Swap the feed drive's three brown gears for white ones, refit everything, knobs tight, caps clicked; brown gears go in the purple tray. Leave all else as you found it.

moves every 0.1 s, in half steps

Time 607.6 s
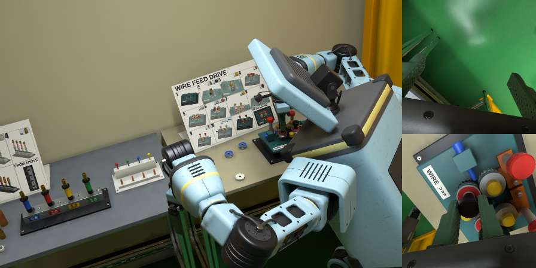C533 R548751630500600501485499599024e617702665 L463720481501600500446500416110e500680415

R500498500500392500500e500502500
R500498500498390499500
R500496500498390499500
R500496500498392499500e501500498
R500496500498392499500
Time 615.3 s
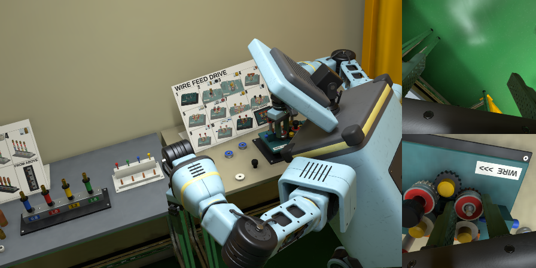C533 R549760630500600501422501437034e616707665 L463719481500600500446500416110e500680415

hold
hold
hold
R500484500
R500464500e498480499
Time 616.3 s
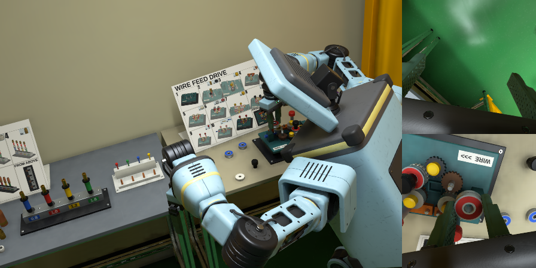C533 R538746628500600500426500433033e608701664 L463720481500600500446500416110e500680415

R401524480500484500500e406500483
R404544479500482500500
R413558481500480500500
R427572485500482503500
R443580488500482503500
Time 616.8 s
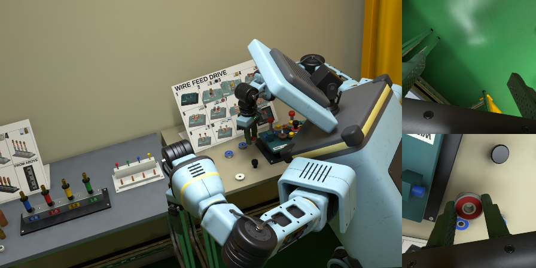C533 R515761623501600500438500421033e585705659 L463720481500600500446500416110e500680415

R465568492500484503500
R483550496502488501500
R494526501500494500500
R499508502
R500500500
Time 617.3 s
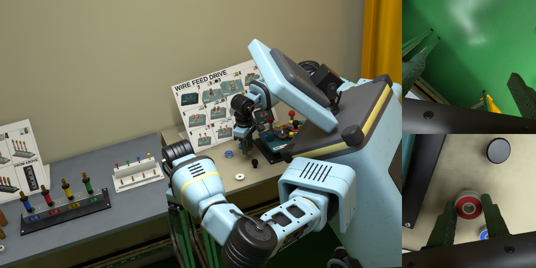C533 R512769623500600500444500417033e580711657 L463719481500600500446500416110e500680415

hold
R501502498
R501514498
R500528500
R500532500
R500526500
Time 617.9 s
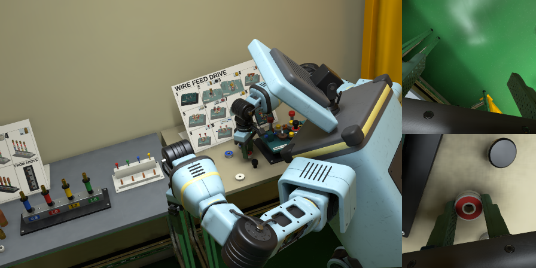C533 R512775622500600500444500417033e580713656 L463720481500600500446500416110e500680415

R501518498
R500512500
R500506500
hold
hold
R500504500500500500514
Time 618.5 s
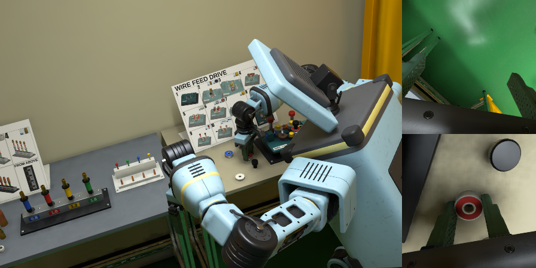C533 R512777622500600500444500417033e580715656 L463719481500600500446500416110e500680415

R500504500500500500509
hold
hold
R500486500
R500466500
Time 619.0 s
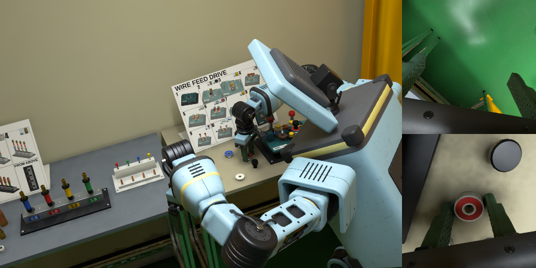C533 R512777622500600500444500417042e580715656 L463720481500600500446500416110e500680415

R506440502500502500500e509464505
R520418503500506500500
R538408507500510500500
R558414513500512500500
R575426519500512500500
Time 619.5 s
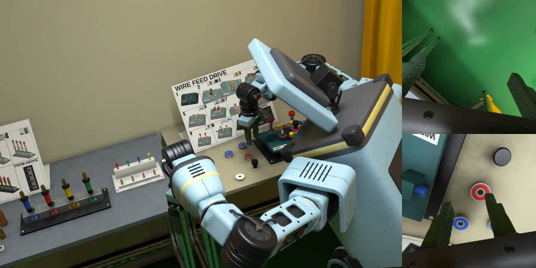C533 R519756624499600500439500421042e588704660 L463720481501600500446500416110e500680415

R587442519498514499500
R595458519498514499500
R598474522500512497500
R586490518500512497500e582498509
R564502513500510500500e566498504
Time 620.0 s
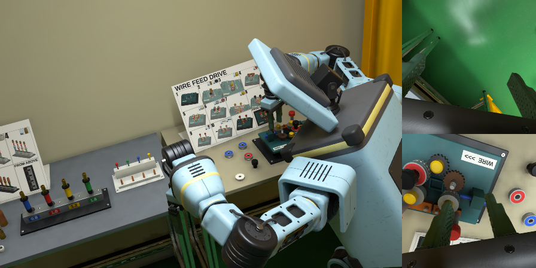C533 R544746629499600500430500429042e611701664 L463719481501600500446500416110e500680415

R538506507500506500500
R515504504
hold
hold
hold
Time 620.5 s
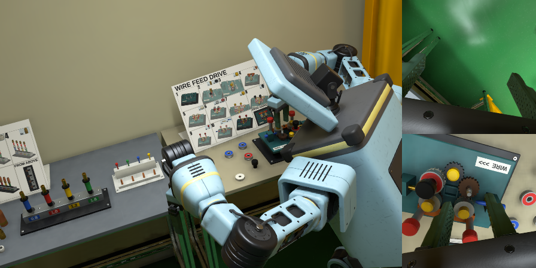C533 R548746630499600500428500431042e617702665 L463720481501600500446500416110e500680415

R500524500
R500550500
R500562500
R500560500
R500546500
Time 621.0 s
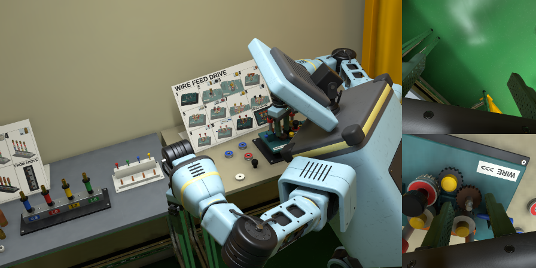C533 R548758630500600500428500431042e617707665 L463720481500600500446500416110e500680415

R500528500
R500512500
hold
hold
R500500500498500499460
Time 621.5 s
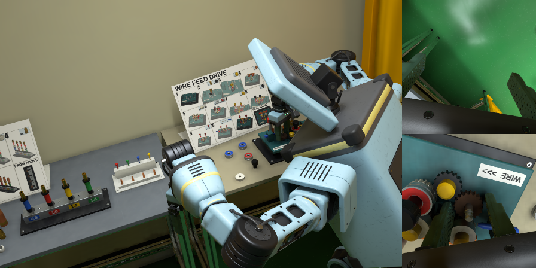C533 R548762630500600500428500431042e617708665 L463719481500600500446500416110e500680415

R500500500498500499460
R500500500500500500466
hold
hold
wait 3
R500478500
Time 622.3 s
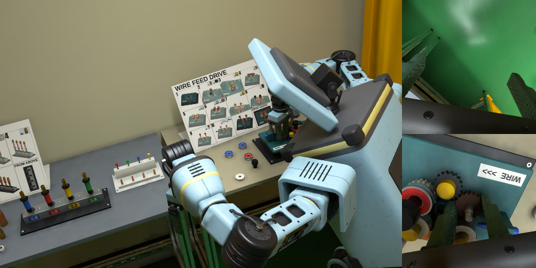C533 R548762630500600500428500431033e617708665 L463719481500600500446500416110e500680415

R500452500
R500430500e496466499
R502420504500504500500
R512432520500522500500
R526454541501540498500
